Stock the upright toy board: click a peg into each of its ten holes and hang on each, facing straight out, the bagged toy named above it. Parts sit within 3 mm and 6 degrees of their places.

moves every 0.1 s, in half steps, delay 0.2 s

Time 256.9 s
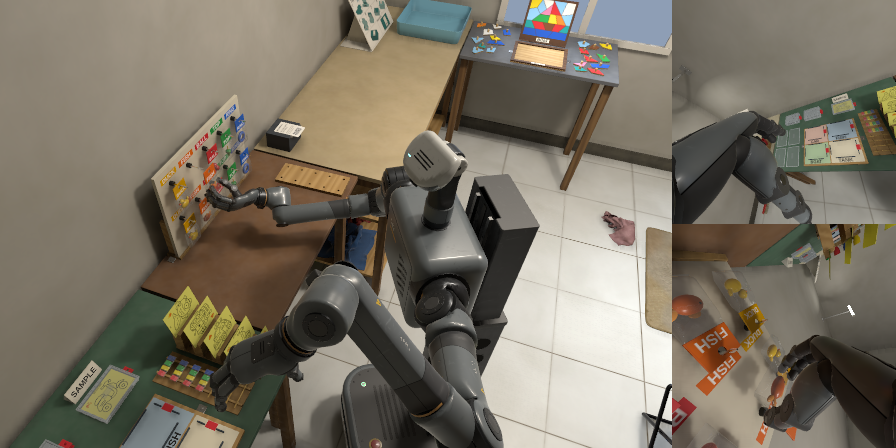C546 R405775552417455532464500407053t517508624i526577624m506576625r485571621e543787549 L470688341500600500599500513096t517513622i529394623m506393625r482393621e554706325

hold
R488498502
R479496506
R473498509
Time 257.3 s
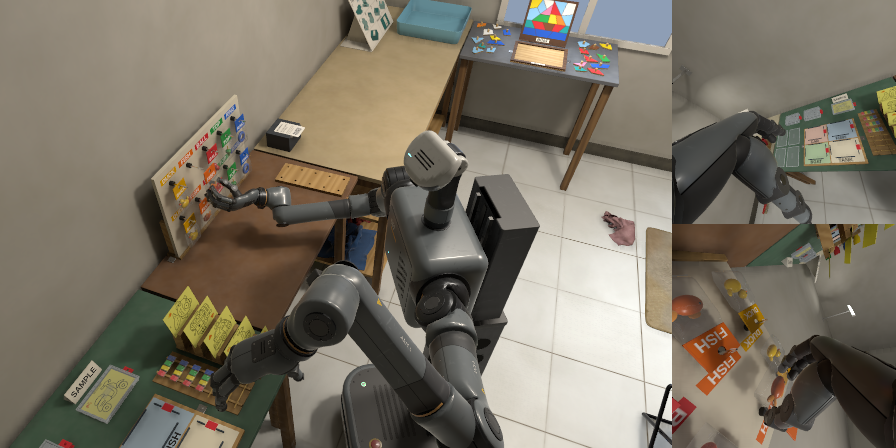C546 R406775552417455532464500407053t516508624i526577625m506577625r485571621e543787549 L470688342500600499599500513096t517513622i529394623m506393625r482393621e554706325

R475500510
R473500511
R473500511
R476500509499500498500
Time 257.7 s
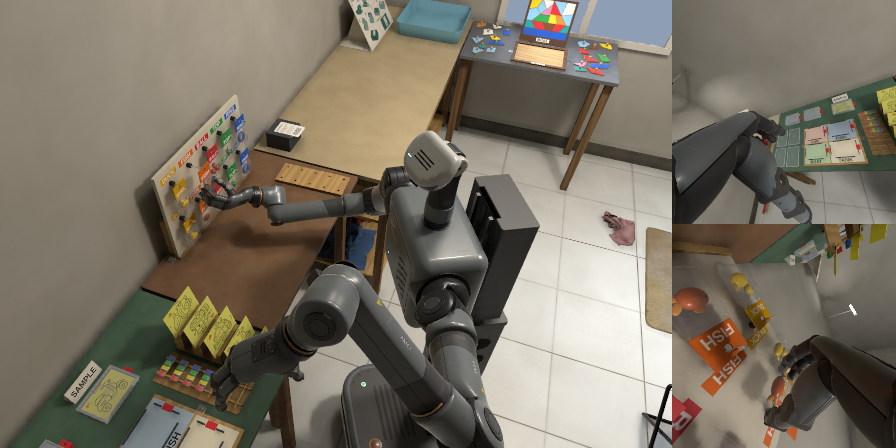C546 R400775554417455532464500407053t516508624i526577625m506577625r485571621e538786550 L470688342500600499599501513096t517513622i529394623m506393625r482393621e554706325

R481502508
R488504504
R494506502
R498504501
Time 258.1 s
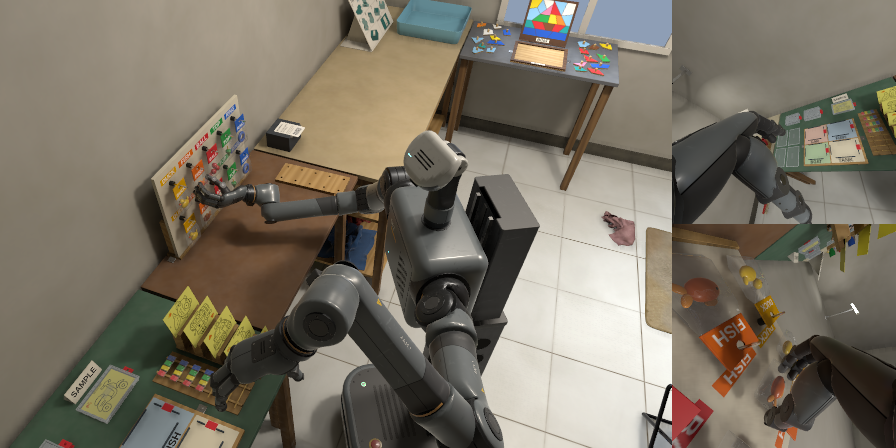C546 R395775556416456533464500407053t516508624i526577625m506577625r485571621e532784550 L470688342500600499599501513096t517513622i529394623m506393625r482393621e554706325

hold
hold
hold
hold
R500502500t501505500i500497500m500498500
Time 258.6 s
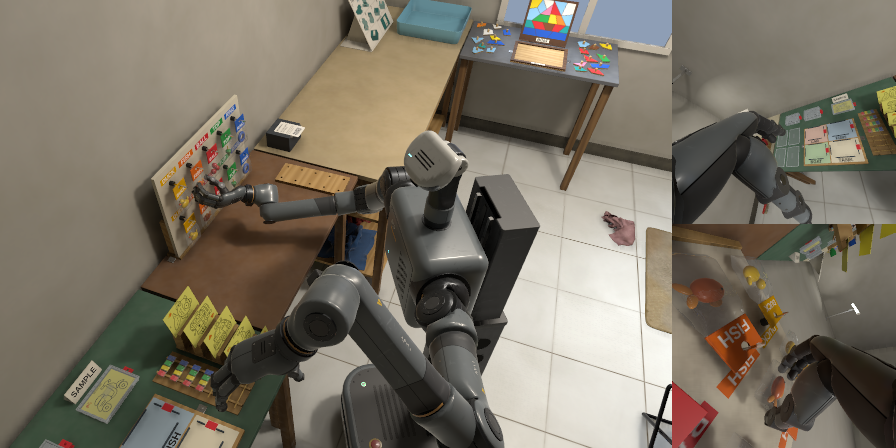C546 R394776557416456533464500407053t516508624i526577625m506577625r485571621e531784550 L470688341500600500599501513096t517513622i529394623m506393625r482393621e554706325

R500504500t501500500i500500501m500499500
Rt500499500i500501500m500501500r500501500
R502502499t500498500i500502500m500502500r500502500
Rt500498500i500502499m500503500r500503500
R504500499t500497500i500503500m500503500r500504500
